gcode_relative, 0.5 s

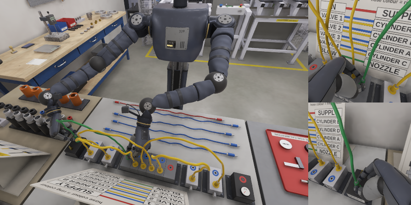R 661 -397 81, -7 63 -78, 100 4 -5, 1, tips 13 35 124, 16 57 125, 7 45 63, -11 43 56, -22 42 51. L 684 -108 82, 32 -53 -78, -81 -58 6, 1, tips 14 -35 124, 16 -56 125, 6 -45 63, -10 -43 56, -22 -42 51. Base. Camera 940 94 674, -69 -20 -70, -24 97 -4

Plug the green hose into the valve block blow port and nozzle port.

T1 G91 G1 X-0.7 Y-1.5 Z-8.9 A1.8 B-3.9 C-0.1 S0.0
T1 M100 (thumb) -0.1 1.5 -1.5
T1 M100 (index) 0.0 -1.2 -1.0
T2 G91 G1 X-1.5 Y0.5 Z-9.5 A1.9 B-3.5 C0.1 S0.0
T2 M100 (thumb) 0.7 -1.8 -1.5
T2 M100 (index) 0.1 1.7 -1.5
